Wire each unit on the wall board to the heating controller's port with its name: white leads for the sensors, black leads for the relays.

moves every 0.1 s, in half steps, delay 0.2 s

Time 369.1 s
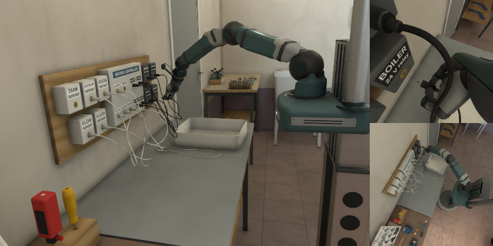C517 R466585649443579477520540590001t518534606i518557608m507544563e550501573

hold
hold
hold
hold
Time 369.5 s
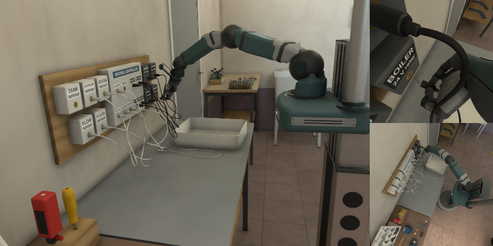C517 R464585649443579477520540590001t518534606i518557608m507544563e549504573

hold
hold
hold
hold
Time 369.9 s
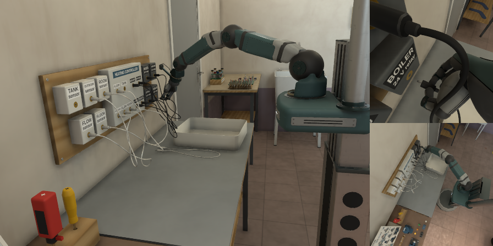C517 R464585649443579477520540590001t518534606i518557608m507544563e549504573

hold
hold
hold
hold
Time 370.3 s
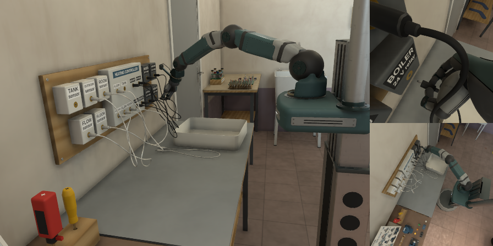C517 R464585649443579477520540590001t518534606i518557608m507544563e549504573

hold
R489496502502506509500
R481494506504510513500
R481496506504506510500
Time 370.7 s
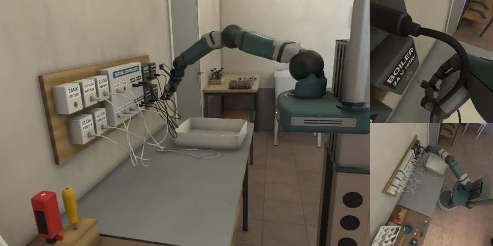C517 R464585649442579478520540590001t518534606i518557608m507544563e549504573

R486498505501502504500
R489498502
R490496501499502501500
R494494500500508506500
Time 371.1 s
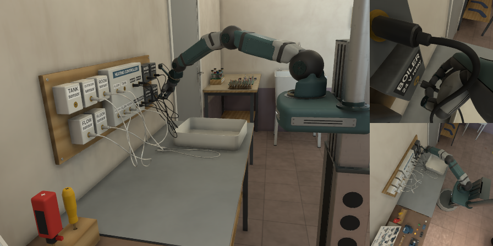C517 R460584651437575482521540589001t518534606i518557608m507544563e548505573

R497492500501512513500
R497492500501516516500
R496492501499514514500
R496494501497506503500
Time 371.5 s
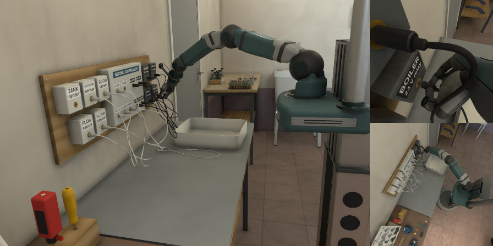C517 R459583651431571486524541588001t517534606i518557608m507544563e548504572

R494496503495496491500
R494498503495496491500
R496498501499498496500
R496498501
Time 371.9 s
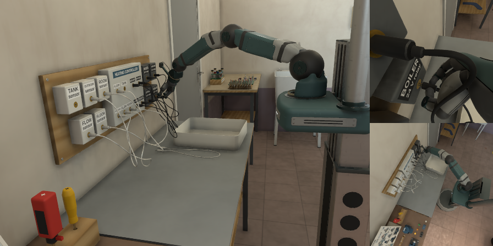C517 R459582651431571486527544586002t517534606i518557608m507544563e548504572

hold
hold
hold
R494498500
Rt503514493i503486492m500500501
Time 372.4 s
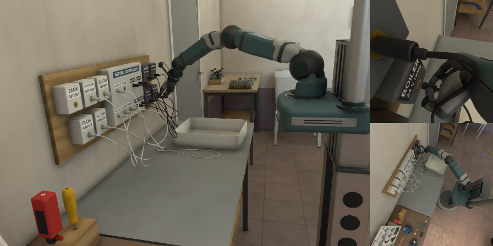C517 R459582651431571485527544586002t517534606i518557608m507544563e548505572

R490496501t504522486i505478485
R483496502500500500500t505527482i506475480
R479496503i506474479
R477496505500498500500m500501499
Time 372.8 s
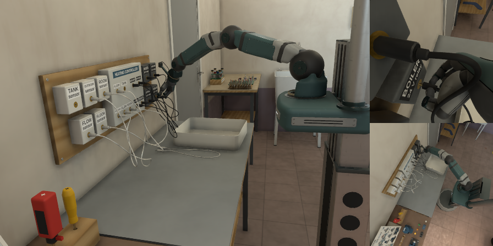C517 R458582651431571485527544586001t516535606i518558609m507544564e548506573

R474496504t506526482
R476496503
R481496503
hold
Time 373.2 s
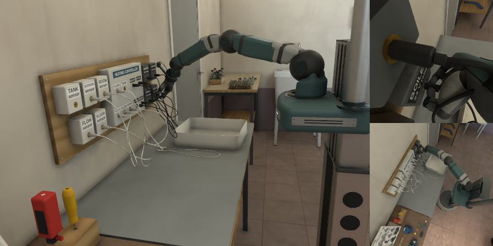C517 R456582652431571484527545586001t515536606i518558609m506545563e547509573

hold
R493496501501500501500
R500496497
R502496496t506519488i505480485m500499502
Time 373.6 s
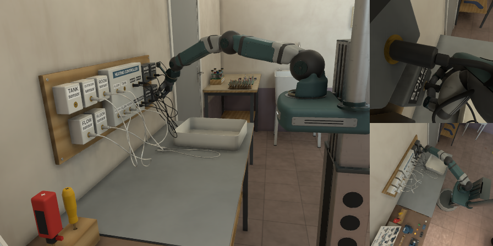C517 R456582652431571485527545585001t514536606i518558609m506545563e546510573

Rt503504497i501495495m500498507
Rt502493501i499507498m500500508
R497496497t502490503i499509499m500500505
Rt501490503i499509499m500500502
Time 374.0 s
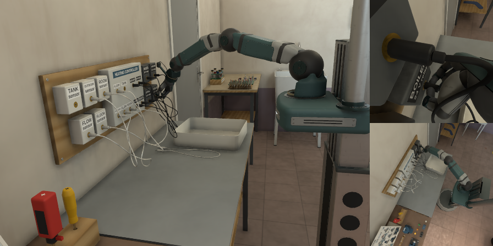C517 R456581651431571485527544586002t516535605i518560608m507544569e547508573

Rt500495500i499505500m500500503
Rt500500498i500501500
R503498500i500500501m500500504
R517484504500502500500t500505498i500497499m500499502
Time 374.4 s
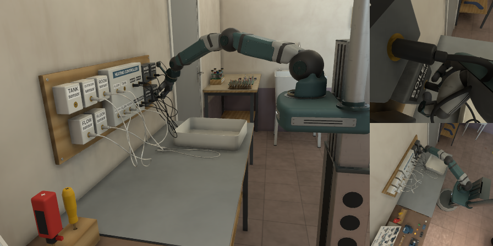C517 R456581651431571485526544586015t517526607i517568607m507544572e547507572

R536470507500504500500t501508497i501493497m500499498
R564464504499508499500t501511497i502490496
R585466501499510499500t500497501i500501501m500500501
R599470499501508499500t499493503
